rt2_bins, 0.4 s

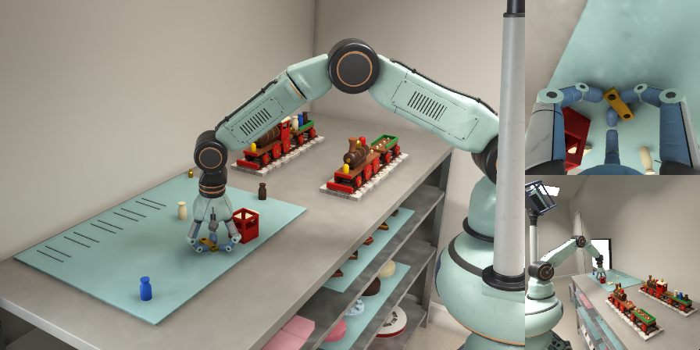R 533 292 8, 4 -5 -100, 99 16 4, 26, tips 0 -23 132, 18 10 132, -18 9 132. Base. Camera -189 1202 683, 50 -78 -39, -84 -54 1

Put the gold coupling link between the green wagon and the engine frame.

0 126 120 169 127 130 124 212 128 128 128 129 127 128 128 128 128 128 128 128
